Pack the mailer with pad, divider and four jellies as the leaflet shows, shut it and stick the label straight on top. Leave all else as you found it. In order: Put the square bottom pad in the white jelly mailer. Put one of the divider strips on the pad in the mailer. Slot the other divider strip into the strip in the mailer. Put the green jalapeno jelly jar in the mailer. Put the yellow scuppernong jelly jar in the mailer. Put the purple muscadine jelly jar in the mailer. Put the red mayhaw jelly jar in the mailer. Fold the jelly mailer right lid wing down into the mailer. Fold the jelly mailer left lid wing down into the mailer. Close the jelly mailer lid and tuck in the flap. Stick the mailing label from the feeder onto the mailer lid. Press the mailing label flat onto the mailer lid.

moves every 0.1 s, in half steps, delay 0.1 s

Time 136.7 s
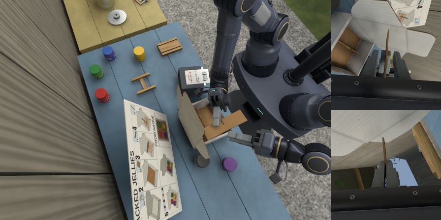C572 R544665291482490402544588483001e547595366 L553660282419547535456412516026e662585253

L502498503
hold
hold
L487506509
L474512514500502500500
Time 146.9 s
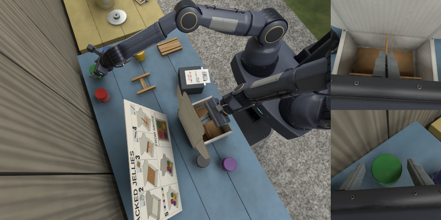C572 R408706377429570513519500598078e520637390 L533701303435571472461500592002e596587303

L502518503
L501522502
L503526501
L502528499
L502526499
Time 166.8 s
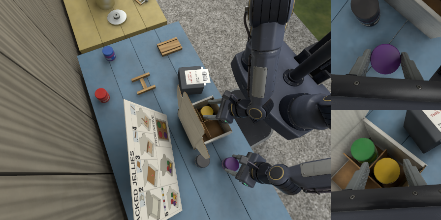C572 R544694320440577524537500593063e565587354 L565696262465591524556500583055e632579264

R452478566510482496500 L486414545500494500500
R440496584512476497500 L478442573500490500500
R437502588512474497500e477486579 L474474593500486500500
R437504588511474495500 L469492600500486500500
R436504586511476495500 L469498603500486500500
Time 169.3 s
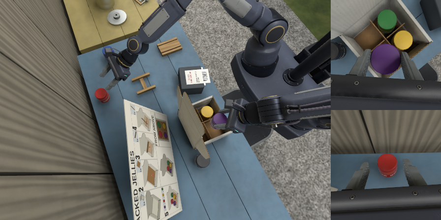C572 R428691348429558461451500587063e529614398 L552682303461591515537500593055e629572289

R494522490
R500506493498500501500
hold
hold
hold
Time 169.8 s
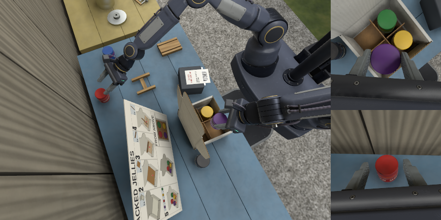C572 R426695346429557460451500587063e527617398 L552682303461591515537500593055e629572289

hold
R503496498 L503498498
R504496495
L503498498
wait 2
R494512494500500500515 L504518500500502500500
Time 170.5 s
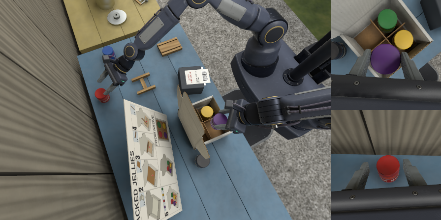C572 R426695346429557459451500587063e527617398 L552682303461591515537500593055e629572289

R485528491 L503542498
R478540488 L502564499501502502500
R476538489 L502574499
R482532490 L504570500
R488522493 L504558500
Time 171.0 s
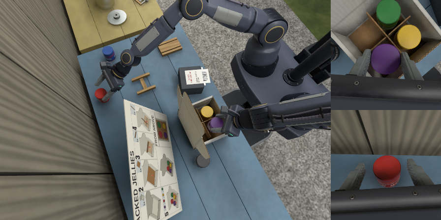C572 R420704343429558459451500587078e523627393 L552699303461590516538500592055e614578284

R496508498 L504540500
R500500500 L503524501
L503512501
hold
hold
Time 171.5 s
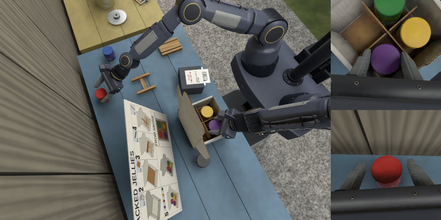C572 R419706343429557459451500587078e522629392 L552705303461590516538500592055e608582281

hold
hold
hold
R501498502
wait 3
R503496501500500500460 L503498501500500500510
R503496501500500500460 L502498499500500500508
R502496499500500500460
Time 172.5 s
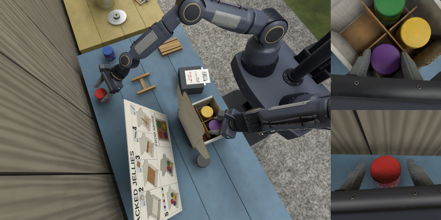C572 R419706343429558459451500587075e522629392 L552705303461591516538500592055e608582282

R503498498500500500460
R504498500500500500460
R503500501500500500490 L503500501
R503500501500500500490
R503500501501500502490
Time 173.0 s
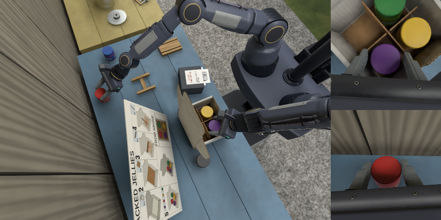C572 R419706343429557459451501587054e522629392 L552705303461591516538500592063e608582281

R503490501 L502490499
R503472501 L502478499
R503440498 L503456498
R503412498 L505434497501500502500
R514398503500496500500 L505420482503502508500e579470483
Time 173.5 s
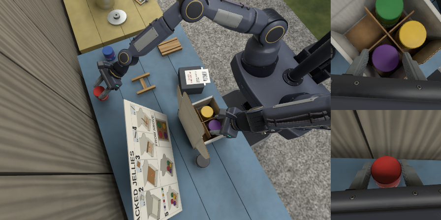C572 R419695343429557460451500587054e525621389 L552696303460590517538500592063e616577284

R534400509500492500500 L509422461506504517500e592486436
R553418516500488500500 L512434445512504523500e594500416
R568448518500484500500 L514446444512504523500e585508424
R576470523500482500500 L510452446511504524500e575512440
R583478525500478500500 L510452446511504524500e573510458
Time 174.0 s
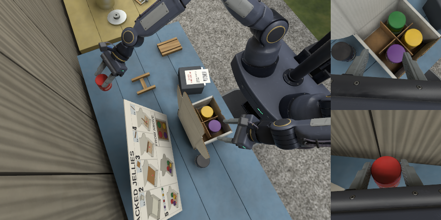C572 R434677347434558452441500581054e535603401 L554679290445579526542499591063e641576267

R590480526500476500500 L513450442512506526500e565506480
R595480527500476500500 L513448439512506526500
R604480529500474500500 L513446439513504527500
R608480531500474500500 L512454448511504524500
R608480531499474498500e561474558 L508468464506504517500
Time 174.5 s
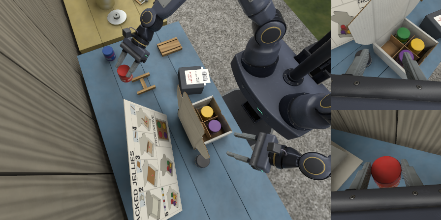C572 R460672355446558439425500566054e550594420 L557666274429561536546500589063e655576266

R606480532499474498500e563472547 L504484481
R607480534500472500500e567468531 L502494492502500503500
R609480533498472501500e567464516 L502498499
R608480531498474501500e568464506
R608478531500474500500
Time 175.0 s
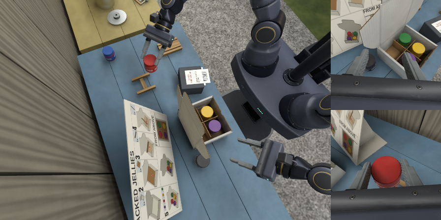C572 R488667364462557427411500546054e568585427 L558664272427557538546500589063e655576265

R600480531500474500500
R583484525500478500500
R560490519500484500500
R535494511
hold
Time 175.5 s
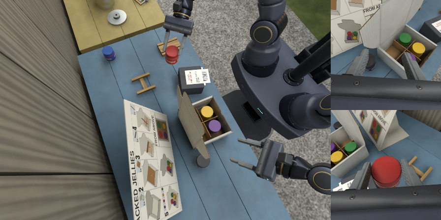C572 R507664370475558423405500531054e580578424 L558664272427557538546500589063e655577265

hold
hold
hold
B499501499
B491504496
B477511492
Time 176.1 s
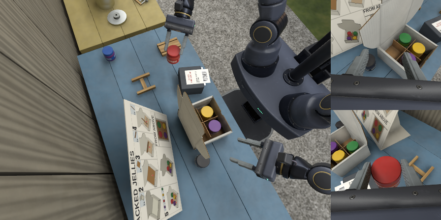C572 R507664370475558423405500531054e582578424 L558664272428557538547500588063e656577265

B463517487
R512492500498500501500 B454521483
B452523482
B458520484
B468515488
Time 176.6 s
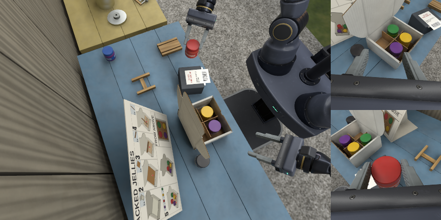C572 R533663378470557424407500536054e611578428 L578663277430557542551500586063e676577265

B482509493
hold
hold
hold
hold
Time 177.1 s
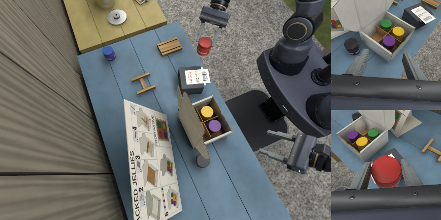C572 R540664380469557424407500538054e617578428 L583664278431557543553500585063e680577265

hold
hold
hold
R501502476
R500508448
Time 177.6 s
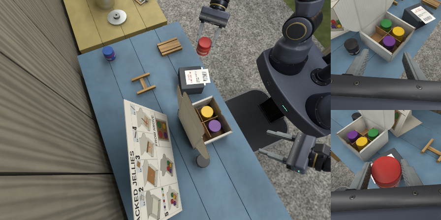C572 R540664379469557424407500538054e616578428 L583664278431557543553500585063e680577265

R498512423
R497516407
R499516401
R497516400
R497516400
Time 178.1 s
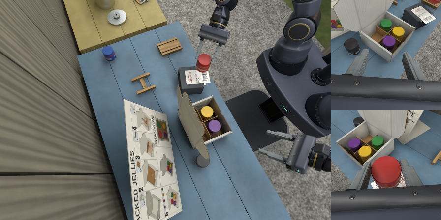C572 R539668356469558424407500538054e606583430 L583664278430557543553500585063e680577265

R497518395
R496518398
R497516400
R496516398
R496516398
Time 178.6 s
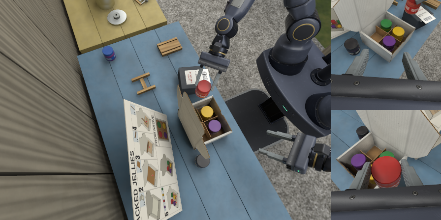C572 R537674328469558424407500538054e586593424 L583664278430557543553500585063e680576265

R496516398
R496516401
R497516402
R496514412
R497510433
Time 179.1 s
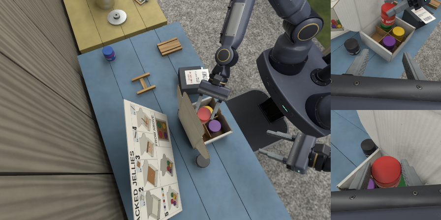C572 R536679301469558424407500538054e569605408 L583664278430557543553500585063e680576265

R498506456
R499500479
hold
hold
hold
